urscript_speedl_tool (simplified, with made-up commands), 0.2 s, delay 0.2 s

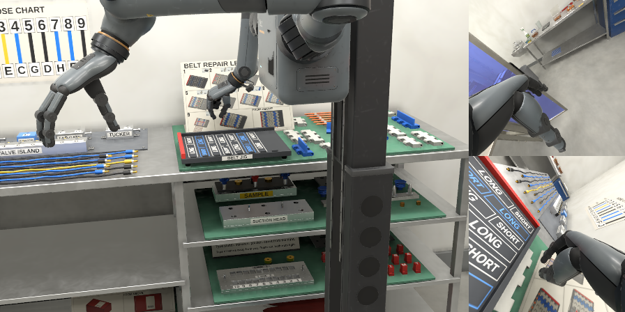R -79 494 2024, -10 95 31, -99 -6 -12, 2, tips 17 34 123, 25 59 125, 6 44 75, -13 40 67. L -273 246 929, 0 100 0, 85 0 52, 96, tips 17 13 122, 29 -106 123, 6 -107 125, -18 -107 121. Base. Camera 598, -1 31 95, 100 3 0

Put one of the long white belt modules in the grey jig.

right: speedl(in_tool([-0.027, -0.041, 0.058, 0.10, 0.03, 0.29]), a=5)
right: rq_move(198)
right: set_thumb([0.000, 0.000, 0.000])
right: set_index([0.000, 0.000, 0.000])
right: set_middle([0.000, 0.000, 0.000])
right: set_ring([0.000, 0.000, 0.000])
left: speedl(in_tool([0.000, 0.000, 0.000, 0.00, 0.00, 0.00]), a=5)
left: rq_move(0)
left: set_thumb([0.000, 0.000, 0.000])
left: set_index([0.000, 0.000, 0.000])
left: set_middle([0.000, 0.000, 0.000])
left: set_ring([0.000, 0.000, 0.000])
set_base([0.000, 0.000, 0.00])
